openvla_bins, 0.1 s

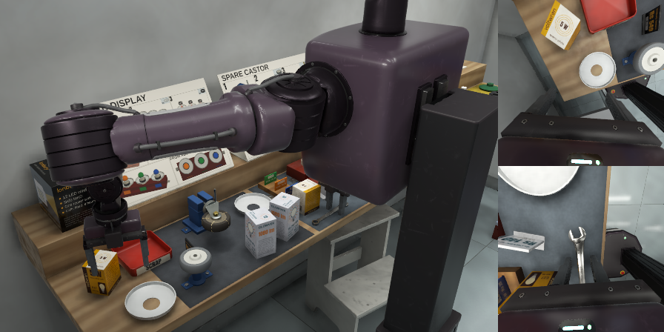R 271 131 1444, 1 88 47, 71 33 -63, 35. L -280 213 1000, 1 88 47, 96 -14 24, 97. Base. Camera 810, -1 -88 -47

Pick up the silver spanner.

128 129 128 127 127 129 1 128 128 128 128 128 128 225 128 128 128
